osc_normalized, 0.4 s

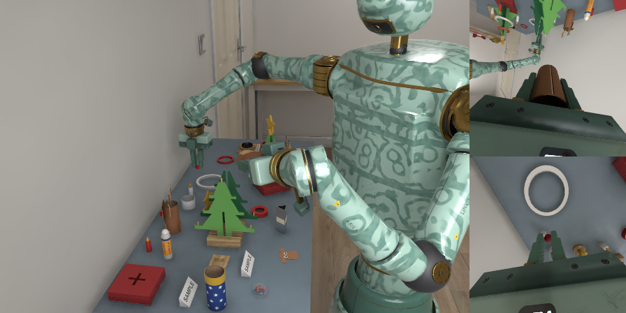R 378 -579 861, -2 -1 -100, -71 70 0, 14. L 464 10 1118, 0 -95 -30, 100 0 -1, 45. Base. Camera 843 712 1484, -39 -83 -40, -89 44 -4

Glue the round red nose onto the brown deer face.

[0.000, 0.000, 0.000, 0.000, 0.000, 0.000, 0.79, 0.000, 0.000, 0.000, 0.000, 0.000, 0.000, 0.23, 0.072, 0.156, 0.219]
